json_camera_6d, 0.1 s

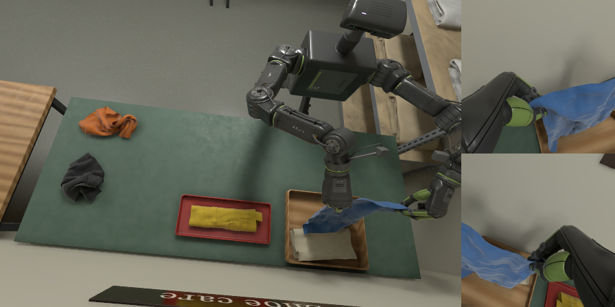R 334 154 685, 25 48 84, -9 88 -47, 0, tips 16 43 124, 25 50 126, 6 45 124, -10 43 56, -22 42 51. L 535 174 690, -44 41 80, 8 -87 49, 0, tips 17 -42 125, 25 -52 126, 6 -45 125, -10 -43 56, -22 -42 51. Base. Camera 1005, 8 -33 -94
{"right": {"position": [0.334, 0.154, 0.685], "rotation": [0.965, -0.037, -0.260, -0.093, 0.878, -0.469], "gripper": 0.000, "thumb": [0.016, 0.043, 0.124], "index": [0.025, 0.050, 0.126], "middle": [0.006, 0.045, 0.124], "ring": [-0.010, 0.043, 0.056], "little": [-0.022, 0.042, 0.051]}, "left": {"position": [0.535, 0.174, 0.690], "rotation": [-0.893, -0.284, -0.350, 0.084, -0.868, 0.489], "gripper": 0.000, "thumb": [0.017, -0.042, 0.125], "index": [0.025, -0.052, 0.126], "middle": [0.006, -0.045, 0.125], "ring": [-0.010, -0.043, 0.056], "little": [-0.022, -0.042, 0.051]}, "base": [0.000, 0.000, 0.000]}

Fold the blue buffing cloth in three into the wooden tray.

{"right": {"position": [0.334, 0.154, 0.685], "rotation": [0.965, -0.037, -0.260, -0.093, 0.878, -0.469], "gripper": 0.000, "thumb": [0.021, 0.081, 0.101], "index": [0.017, 0.029, 0.115], "middle": [0.004, 0.029, 0.113], "ring": [-0.010, 0.043, 0.056], "little": [-0.021, 0.042, 0.051]}, "left": {"position": [0.535, 0.174, 0.690], "rotation": [-0.893, -0.284, -0.350, 0.085, -0.868, 0.489], "gripper": 0.000, "thumb": [0.021, -0.084, 0.101], "index": [0.018, -0.031, 0.116], "middle": [0.004, -0.028, 0.112], "ring": [-0.010, -0.044, 0.056], "little": [-0.021, -0.041, 0.051]}, "base": [0.000, 0.000, 0.000]}
